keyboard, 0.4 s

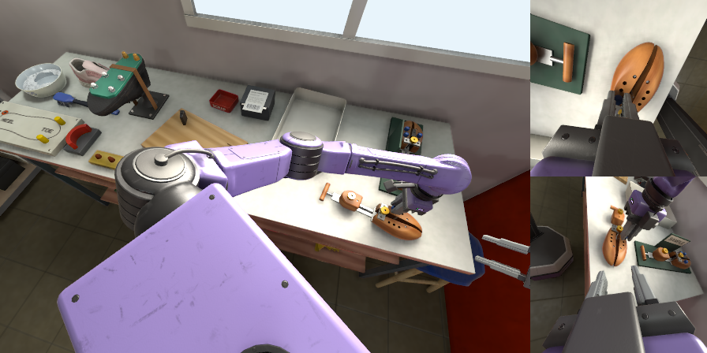R 546 567 105, -61 56 56, 25 -54 81, 45. L 406 640 243, -1 100 0, -27 -1 -96, 15. Base. Head 48 61. Camera 702, 0 88 48, 100 0 0

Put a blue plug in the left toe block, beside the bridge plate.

L> f16 x15
